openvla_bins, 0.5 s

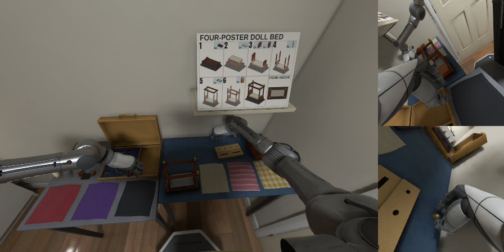R 208 90 976, 2 47 88, -100 -5 5, 23, tips 15 31 134, 26 70 135, 7 71 135, -11 44 71. L -276 239 630, 0 71 71, -99 8 -7, 28, tips 15 -29 134, 25 -73 136, 6 -73 135, -11 -74 131. Base. Head -4 45. Camera 783, 0 -70 -71

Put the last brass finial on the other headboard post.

129 130 130 128 128 128 45 128 131 128 128 126 128 128 127 128 128 127 128 128 128 128 128 128 128 69 128 128 128 128 128 128 128 128 128 128 128 128 128 128 128 128 128
